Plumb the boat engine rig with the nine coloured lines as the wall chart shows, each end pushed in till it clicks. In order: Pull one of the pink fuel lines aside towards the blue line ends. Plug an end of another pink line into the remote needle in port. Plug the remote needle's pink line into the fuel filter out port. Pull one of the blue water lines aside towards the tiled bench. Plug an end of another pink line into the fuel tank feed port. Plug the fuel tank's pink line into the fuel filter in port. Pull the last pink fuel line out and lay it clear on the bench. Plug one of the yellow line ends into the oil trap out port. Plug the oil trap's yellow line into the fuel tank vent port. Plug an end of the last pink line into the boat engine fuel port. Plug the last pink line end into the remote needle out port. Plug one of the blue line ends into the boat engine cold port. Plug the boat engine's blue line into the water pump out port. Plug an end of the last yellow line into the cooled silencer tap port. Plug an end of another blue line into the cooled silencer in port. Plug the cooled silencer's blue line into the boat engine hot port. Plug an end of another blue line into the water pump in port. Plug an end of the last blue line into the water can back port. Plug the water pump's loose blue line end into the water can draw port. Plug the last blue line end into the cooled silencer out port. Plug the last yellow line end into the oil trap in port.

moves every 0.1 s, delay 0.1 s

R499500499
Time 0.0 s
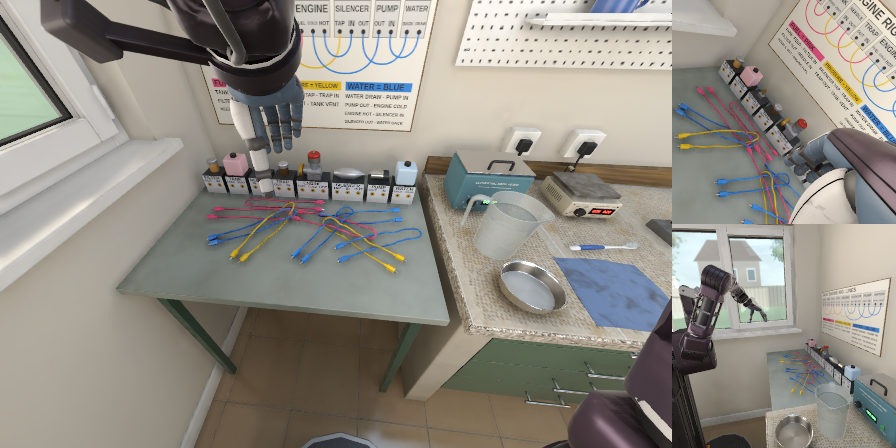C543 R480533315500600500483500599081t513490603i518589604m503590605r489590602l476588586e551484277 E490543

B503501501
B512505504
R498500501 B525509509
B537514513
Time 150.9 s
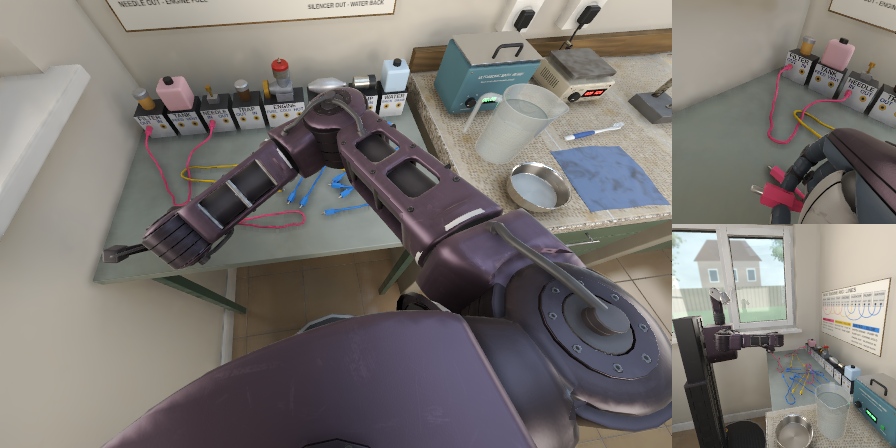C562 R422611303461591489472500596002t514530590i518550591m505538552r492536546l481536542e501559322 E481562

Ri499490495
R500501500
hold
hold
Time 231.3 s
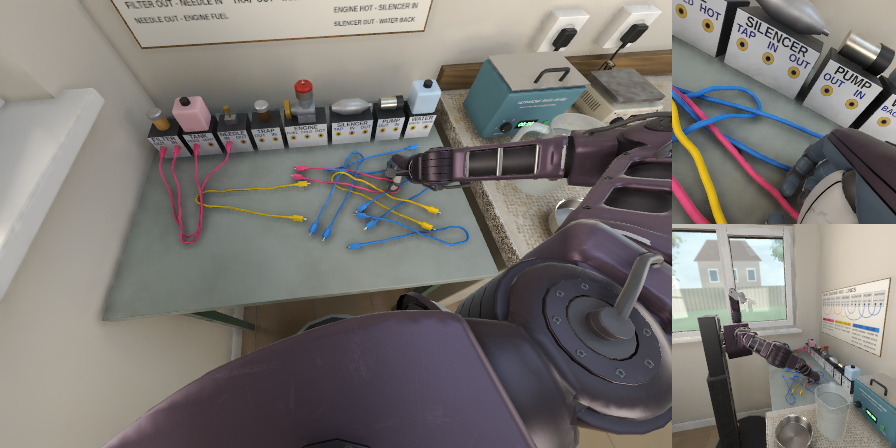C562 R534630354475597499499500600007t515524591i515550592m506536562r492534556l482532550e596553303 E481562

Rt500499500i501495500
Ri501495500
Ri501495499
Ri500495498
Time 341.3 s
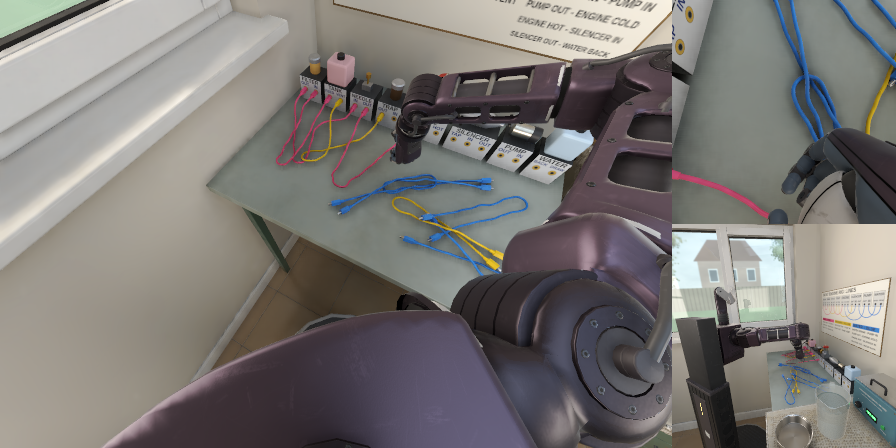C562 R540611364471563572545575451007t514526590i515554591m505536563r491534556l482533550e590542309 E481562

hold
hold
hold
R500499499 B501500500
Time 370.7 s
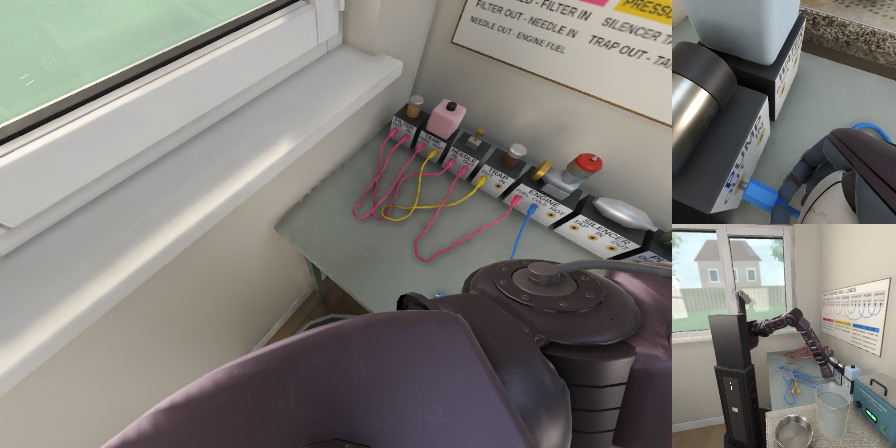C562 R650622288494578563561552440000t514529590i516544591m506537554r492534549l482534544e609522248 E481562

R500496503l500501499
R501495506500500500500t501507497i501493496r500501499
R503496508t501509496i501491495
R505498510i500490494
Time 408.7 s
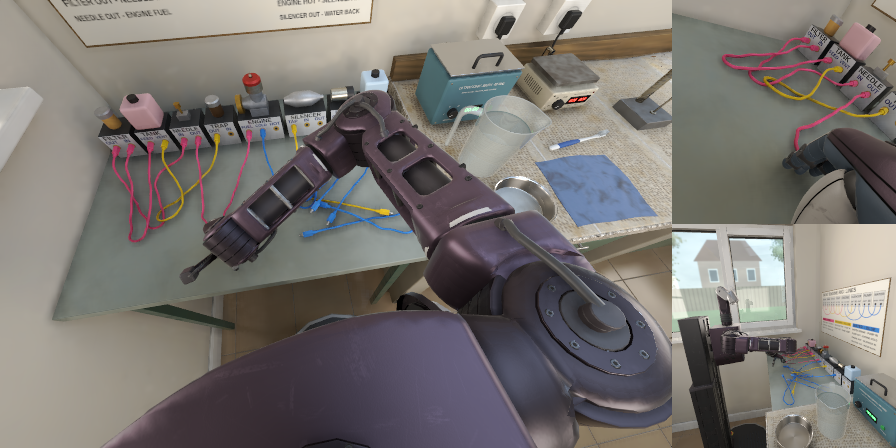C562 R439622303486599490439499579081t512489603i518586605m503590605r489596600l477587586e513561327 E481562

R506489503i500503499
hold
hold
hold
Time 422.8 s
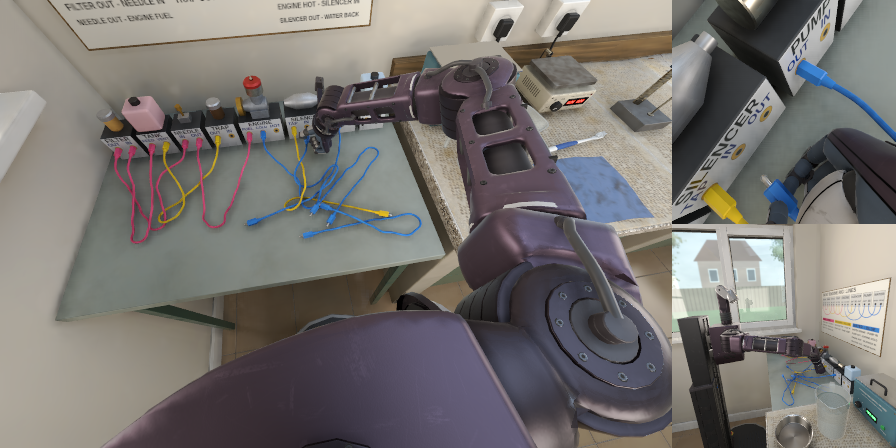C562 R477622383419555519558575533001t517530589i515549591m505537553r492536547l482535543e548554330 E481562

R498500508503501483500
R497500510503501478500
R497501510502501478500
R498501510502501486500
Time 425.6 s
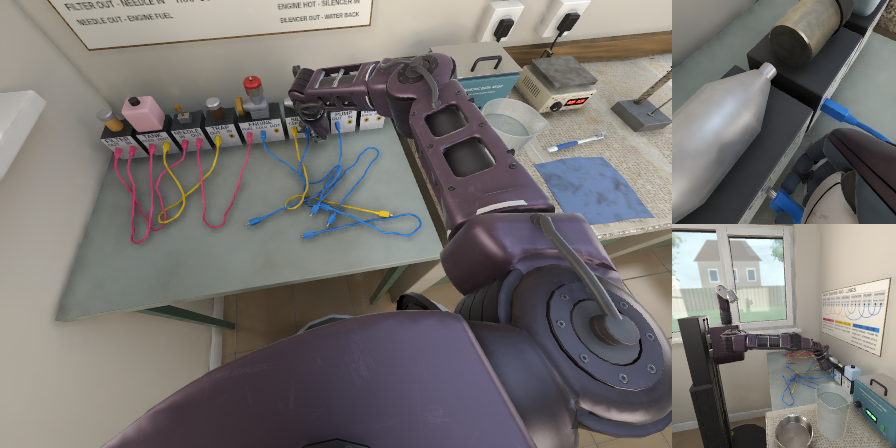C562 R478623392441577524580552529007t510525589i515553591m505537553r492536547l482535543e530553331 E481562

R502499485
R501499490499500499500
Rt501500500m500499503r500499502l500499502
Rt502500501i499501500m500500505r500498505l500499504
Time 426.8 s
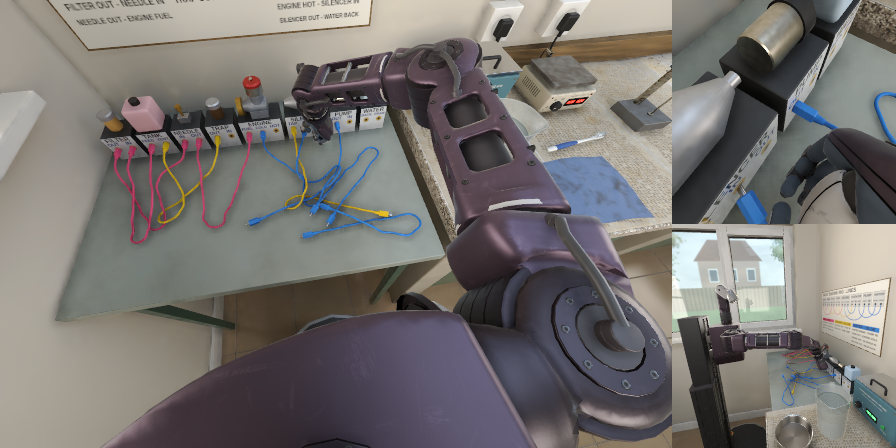C562 R481619388443578527582554519000t515532587i516548589m505537561r492534554l482533549e534549331 E481562

R491498502496530504500m500500501
R492499500497524503500
R496499499498513501500t499497501
R499499499
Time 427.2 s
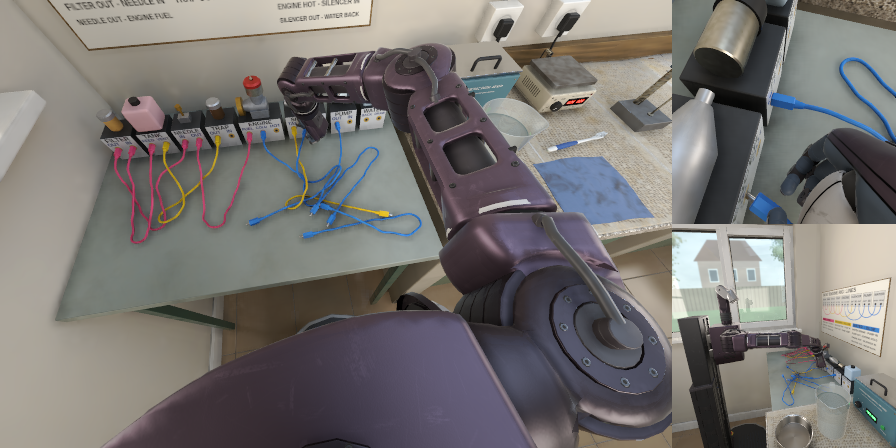C562 R479619389450577540582557491006t515526591i515553592m505537562r492534555l482533550e528551331 E481562

Ri500501500
hold
R499500499
R497504500
R495508501
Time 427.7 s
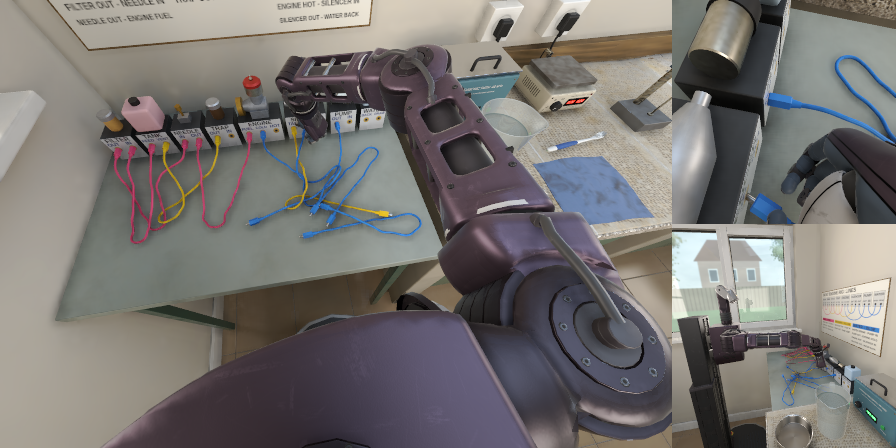C562 R479619389451577540581557490007t514525591i515554592m505537562r492534555l482533550e527551331 E481562

R493510502
R493509502
R495506501
hold
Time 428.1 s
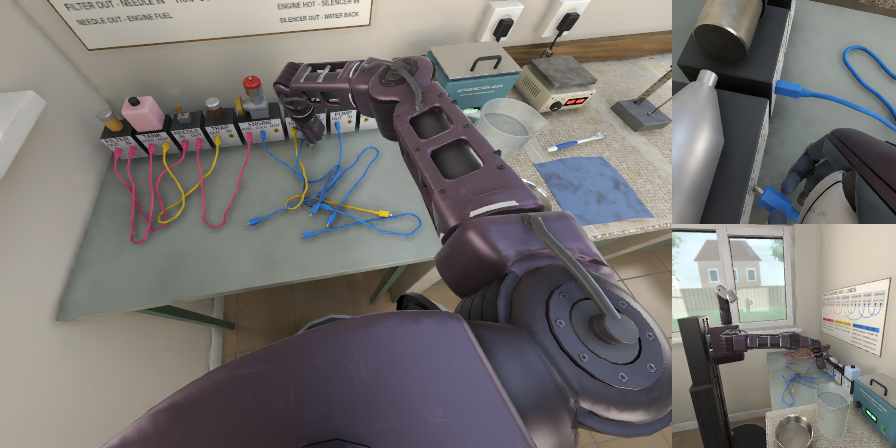C562 R476623391451577540582557490007t514525591i515554592m505537562r492534555l482533550e522555330 E481562

hold
hold
hold
Rt500505500i500495500
hold
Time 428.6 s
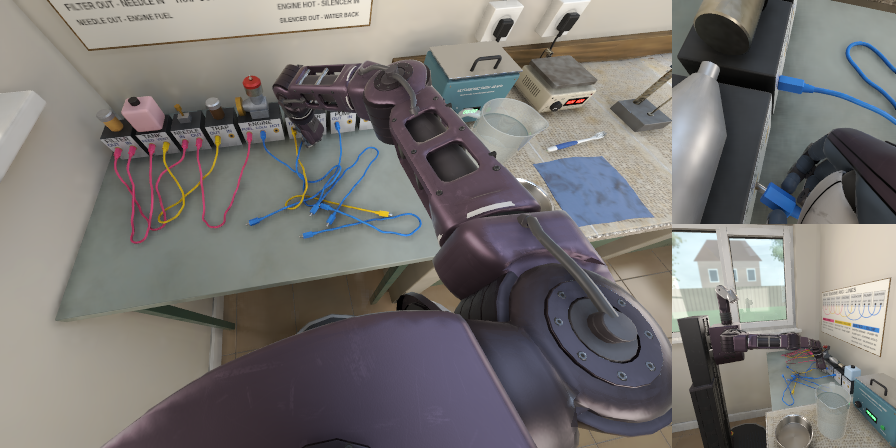C562 R476623391451577540581557490007t514526591i515554592m505537562r492534555l482533550e522555330 E481562

Ri500495500
Rt501502498i501496498
R500499499t502511493i503488492m500500498r500500498l500500498
Rt503519487i504482486m500500497l501500498
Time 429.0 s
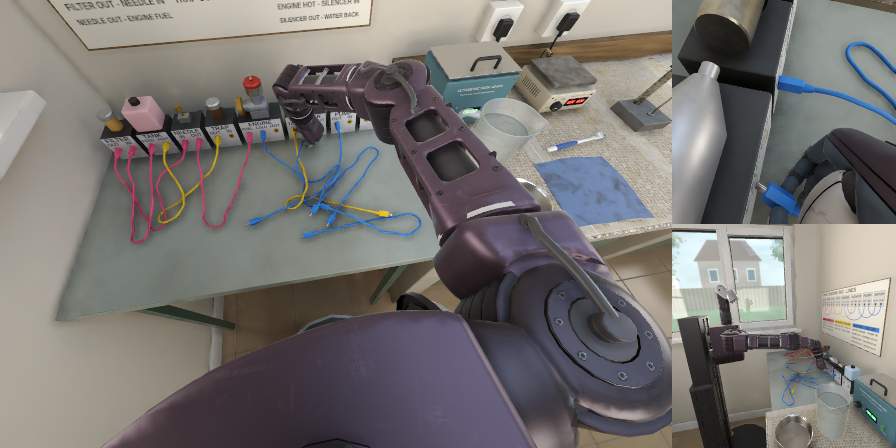C562 R476623391451577540581557490002t515528591i516550592m505537562r492534555l482533550e522555330 E481562

Rt503520486i503481485r500500497l501500498
Rt503520488i501480486m500500497l501500498
Rr500500498
Rm500500497r500500498l500500498
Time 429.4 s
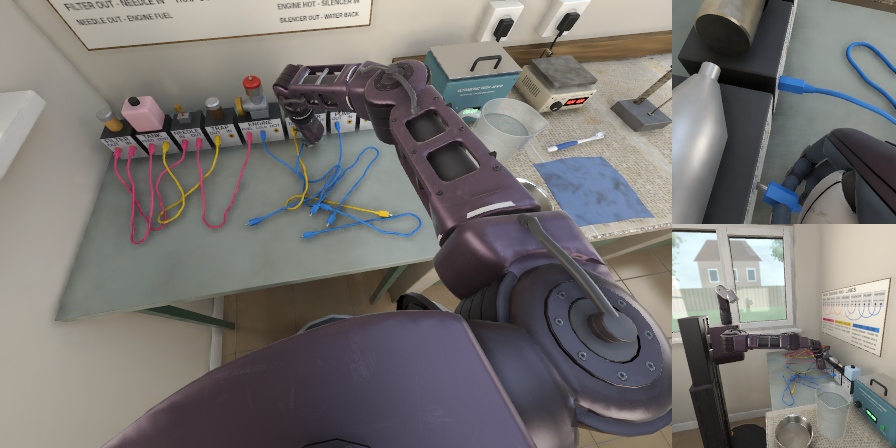C562 R476623391451577540581557490000t514530589i516549591m505537558r492534552l483533547e522555330 E481562

Rt503520487r500500498l500500498
hold
R499499498m500500498r499500498l500500498
R499499495
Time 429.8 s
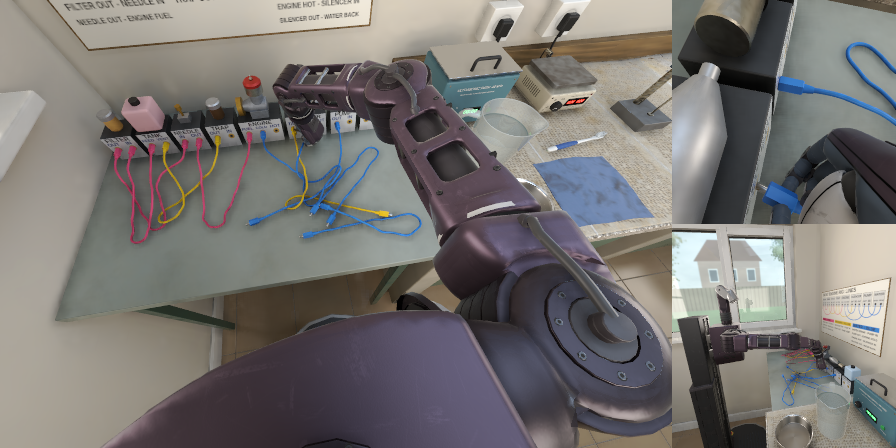C562 R476623391451577540581557490000t514530589i516549591m505537556r492534550l483533545e522555330 E481562

R498499493
R498499491m500501498r500501499l500501499
R499499491
R502499489
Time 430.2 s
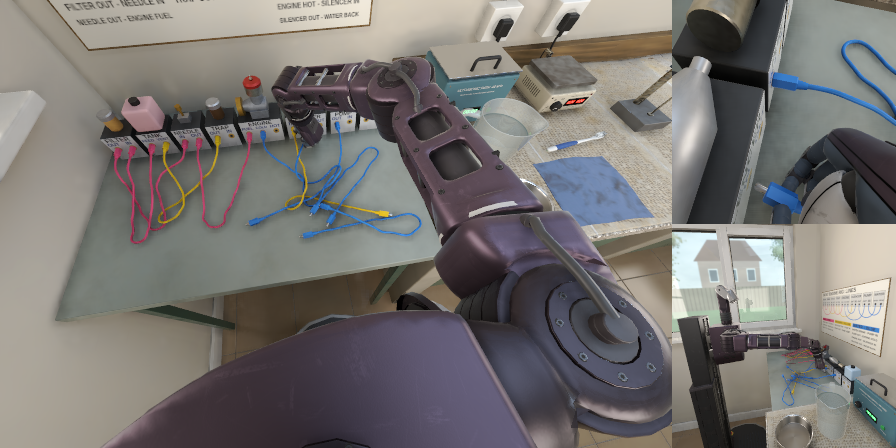C562 R476623388451577540581557490000t514530589i515549591m505537553r492534548l482534544e524554330 E481562

R505499488
R504499490r500501499l500501499
hold
hold
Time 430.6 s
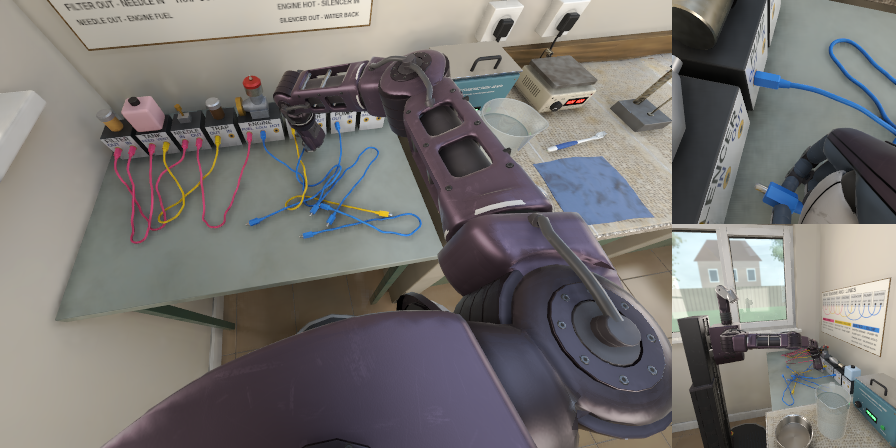C562 R477623385451577540581557490000t514530589i515549591m505538553r492535547l482535543e528552331 E481562

hold
R502499498500491499500
R504498497500483497500
R506497497501479497500
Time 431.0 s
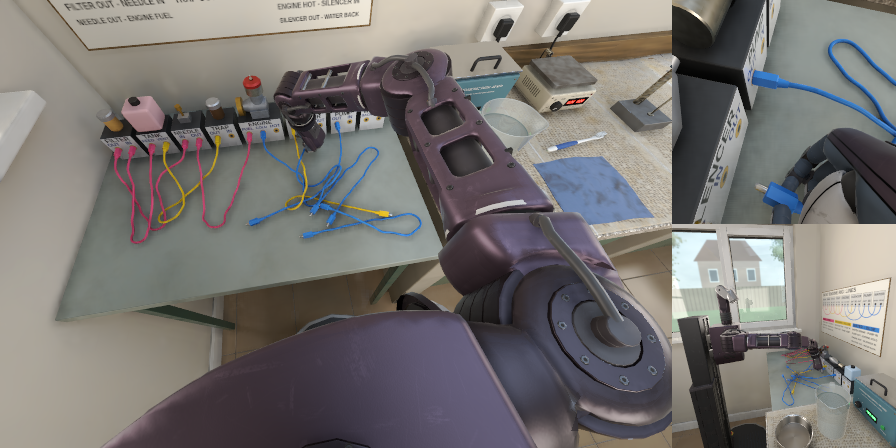C562 R477623385450578538582557493000t514530589i515549591m505538553r492535547l482535543e528552331 E481562

R505498497501480497500
R503498498501487498500
R500498498500495499500
hold
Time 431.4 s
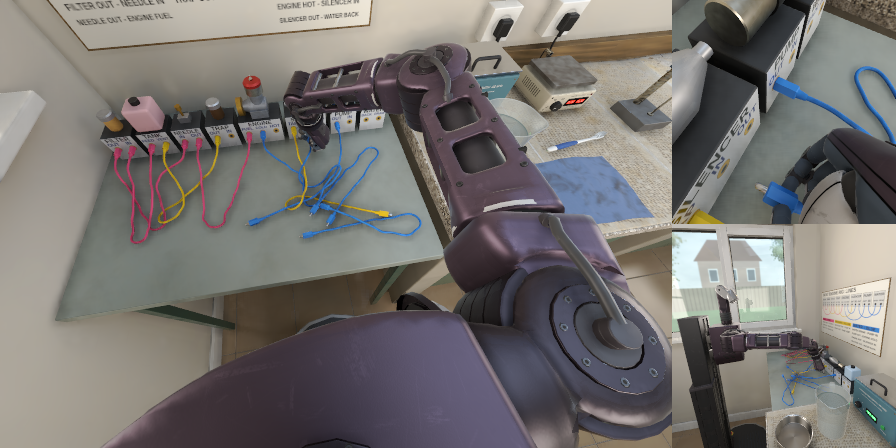C562 R479623383445579525583553515000t514530589i515549591m505538553r492535547l482535543e533551331 E481562

hold
hold
R498501508
R497503516
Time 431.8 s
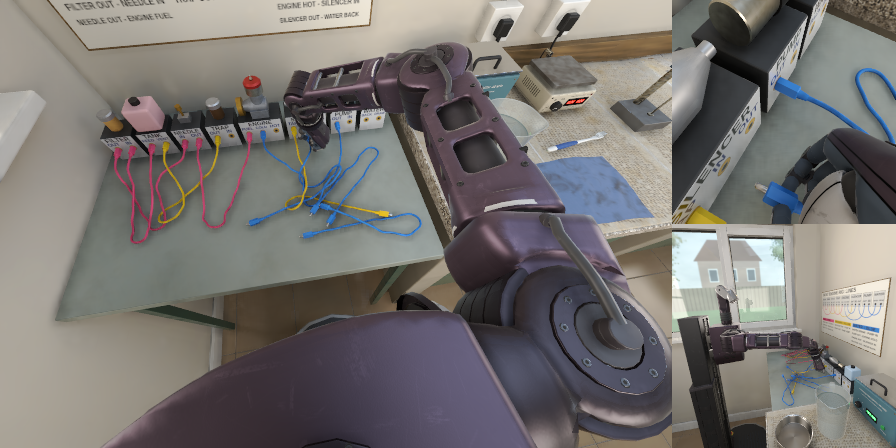C562 R479622384445580525583553515000t514530589i515549591m505538553r492535547l482535543e532551331 E481562

R496503518
R497501514
R498498509
R499497505500501500500
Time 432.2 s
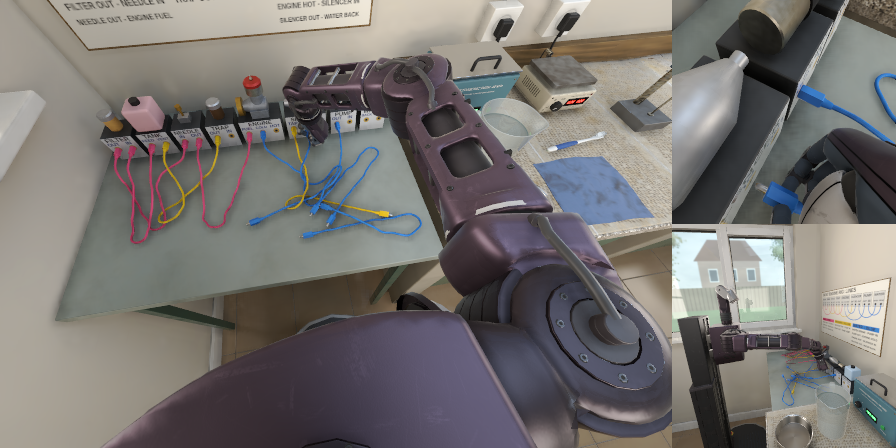C562 R478623390445580525583553515000t514530589i515549591m505538553r492535547l482535543e527554330 E481562

hold
R498498501
hold
hold
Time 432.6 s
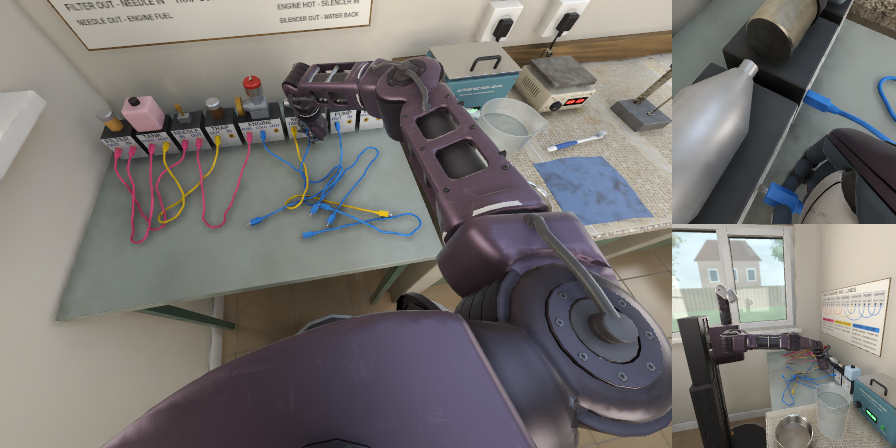C562 R478623391445580525583553514000t513531589i515549591m505538553r492535547l482535543e526555331 E481562

R499499500
R499498501
R498498503500501499500
R497497505499502499500
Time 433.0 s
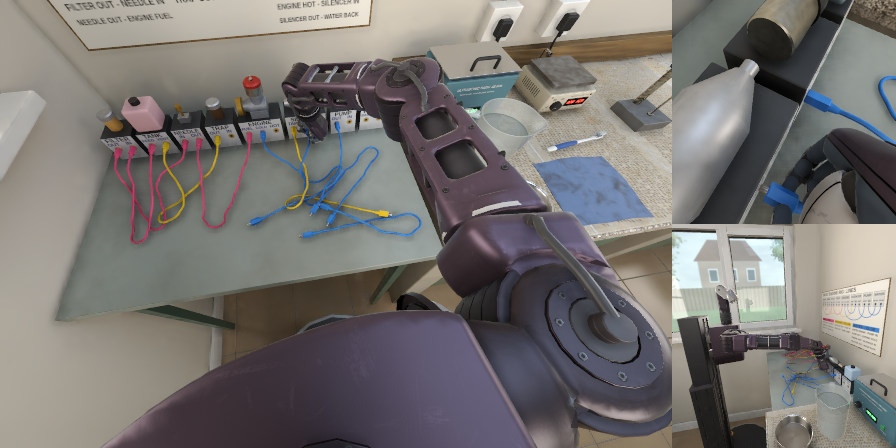C562 R478623391445580525583553514000t513531589i515549591m505538553r492535547l482535543e526555331 E481562

R497497507499503500500
R497497508499502500500
R497498508
R498498506502501500500t506519488i505480485r500501500
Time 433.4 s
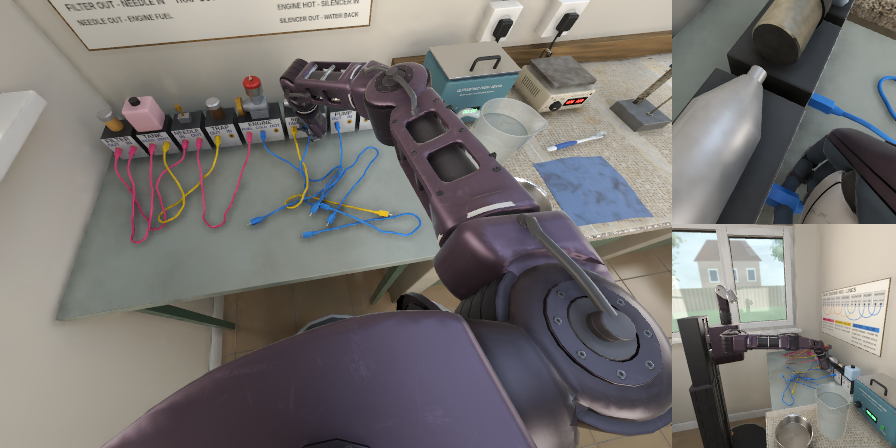C562 R477623394447581525584553509000t512531589i515550591m505538553r492535547l482535543e520557330 E481562

R498498504507503501500
R498498503509504501500
R498498503510505501500
R498498503508504501500
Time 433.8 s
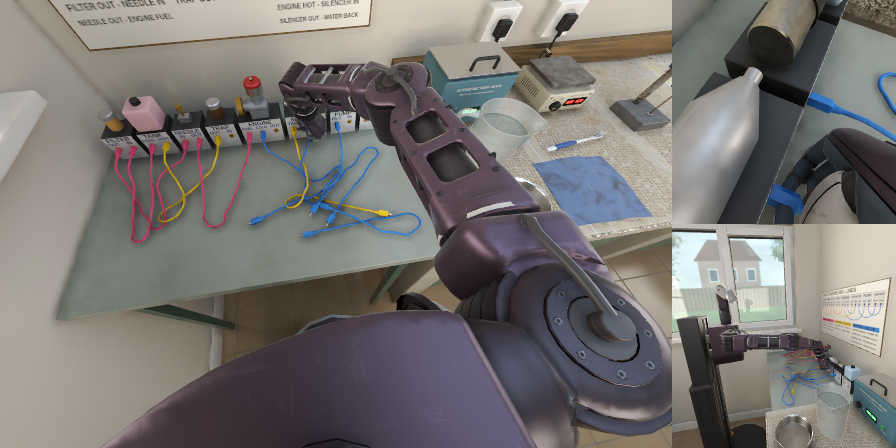C562 R477623394447578533584553510000t512531589i515550591m505538553r492536547l482535543e523555331 E481562

Rt506520487i505479485
hold
R498498504501500500500
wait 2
R499499501t505514492i504484490m500499502r500499501l500500501
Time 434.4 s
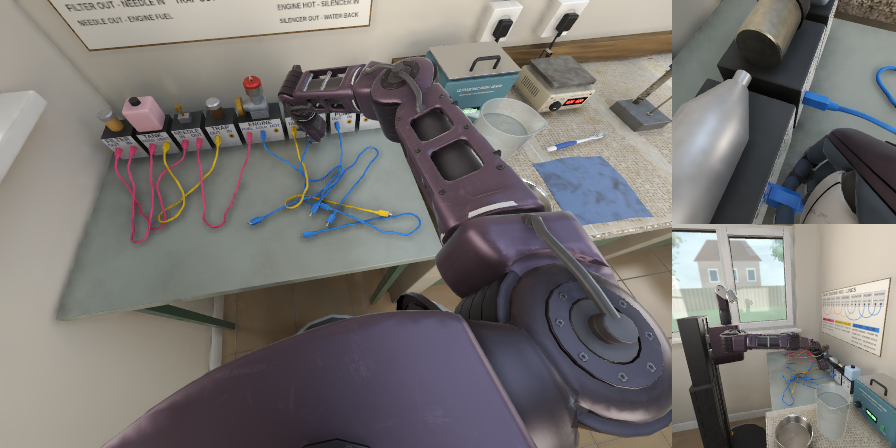C562 R477623394448576539584553510000t512531589i515550591m505538553r492536547l482535542e524555331 E481562

R499499500500500500500t503503498i501495497m500500505r500498505l500499503
R499499500t502495501i499504500m500498507l501498506
R500498499t502494501i499505500m500499507r500499507l500499504
R503492495t502494502m500500505r500500506l500500502e507488502
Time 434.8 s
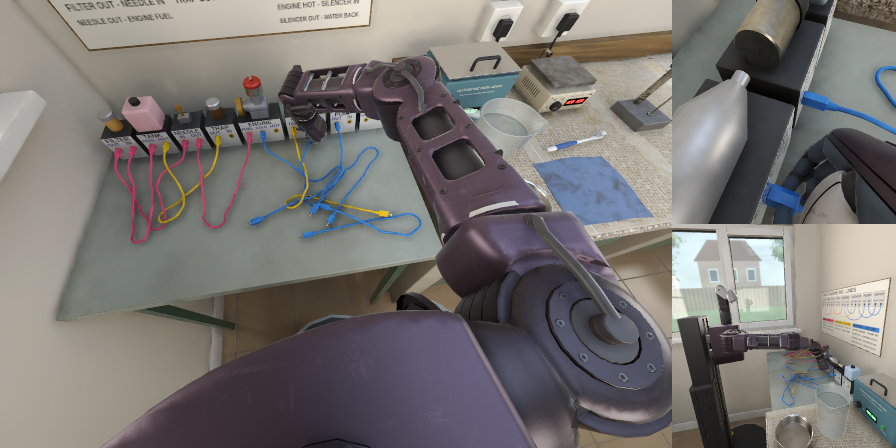C562 R477623394448576539584553510003t514528589i515552591m505536559r492534551l482533547e525554331 E481562

R506486489500498499500t501497501i500502500m500500502r500500505l500500501
R504482480500491497500i500501500m500501501l501499502
R499482472501482495500i500499500r499500500
R493485466502474493500r500500499
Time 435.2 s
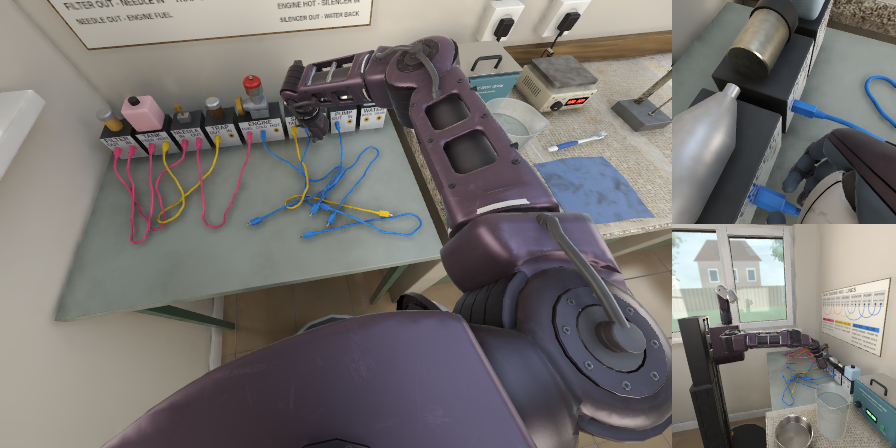C562 R479618390447577537584552514009t515524591i515555592m505536562r492534557l482533549e530548331 E481562

R488489464502469492500t500501500
R485492463503467491500r500500499
R485494463505467491500
R485495462506467492500
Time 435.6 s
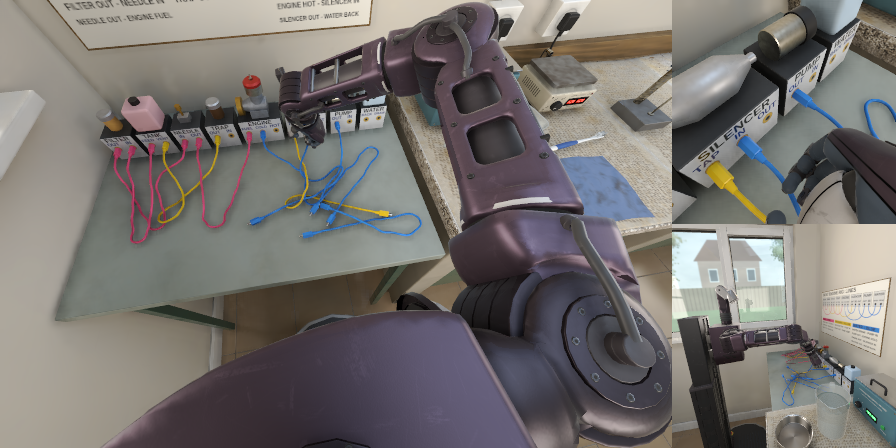C562 R475614376445581518577542548008t515525591i515554592m506537562r492534556l482532550e536540331 E481562

R485497462506467493500
R484498462507467494500
R484499462507466494500
R484500461508466495500e499493499
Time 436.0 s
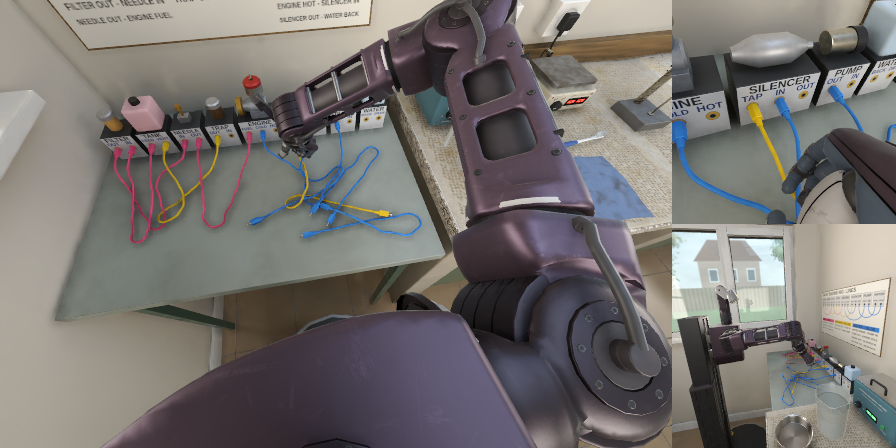C562 R469613358450587499546528584008t515525591i515554592m506537562r492534556l482532550e538536331 E481562

R485501462509467496500e501500500
R485505461509467498500e503509501
R485508462509467499500e505514502
R485510463509468500500e505521502
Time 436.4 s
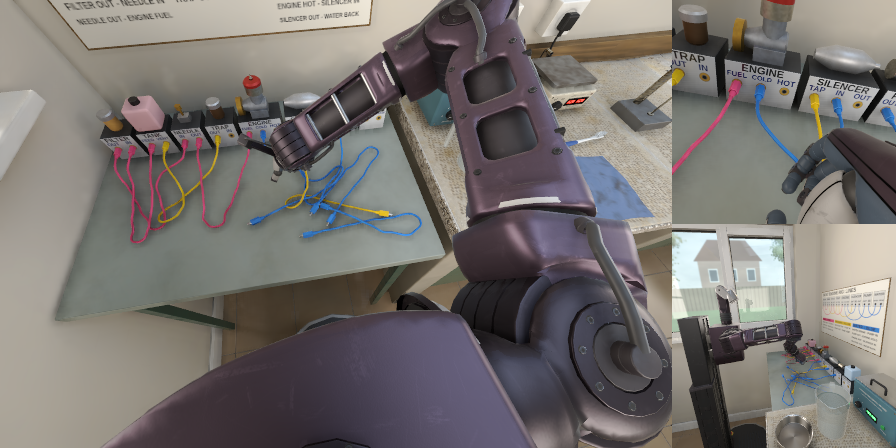C562 R463614343458590488504515599008t515525591i515554592m506537562r492534556l482532550e538538331 E481562

R485511464508470501500e505522502
R486513465508471501500e506530501
R487512468507473502500
R492508479505482502500e508525499
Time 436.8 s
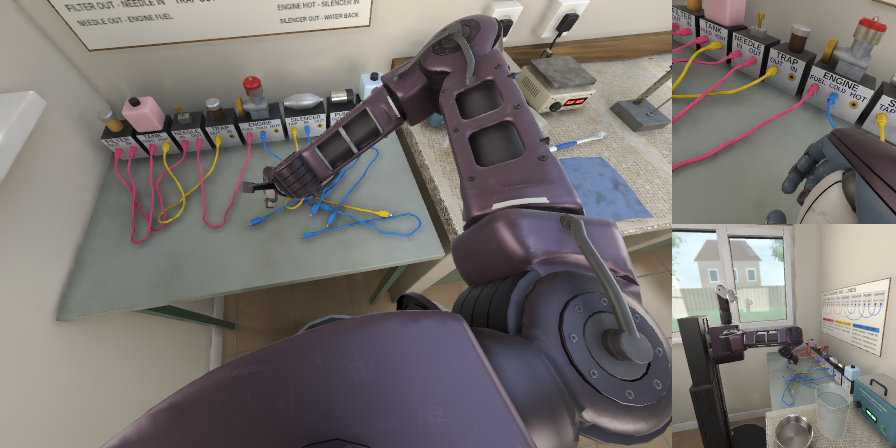C562 R458619331463591483468504594008t515525591i515554592m506537562r492534556l482532550e539545332 E481562

Re507514499
hold
hold
hold
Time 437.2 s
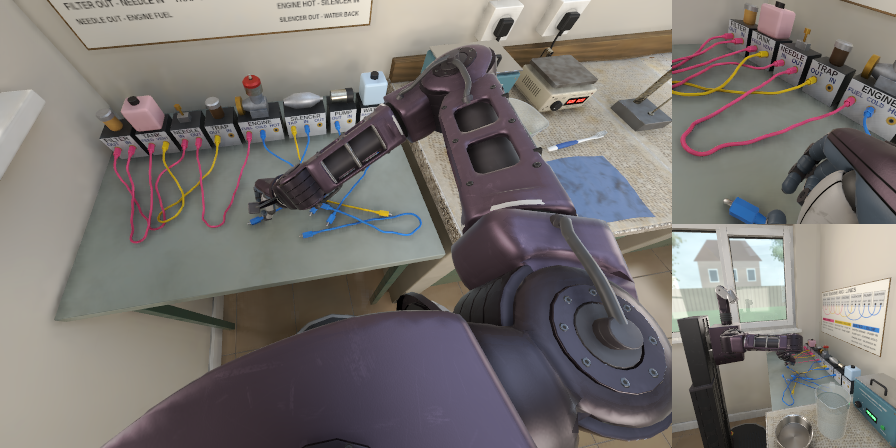C562 R456620325464591481453500588008t515525591i515554592m506537562r492534556l482532550e541551331 E481562

R492509496
R486518493
R486522493
R490519495500501500500
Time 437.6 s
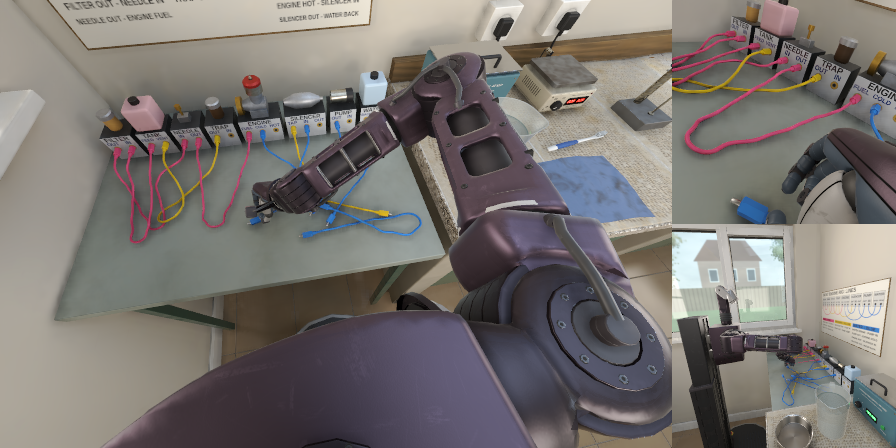C562 R454624324464591481453500588008t515525591i515554592m506537562r492534556l482532550e538555331 E481562

R495516497
R499513498
R500508499
hold
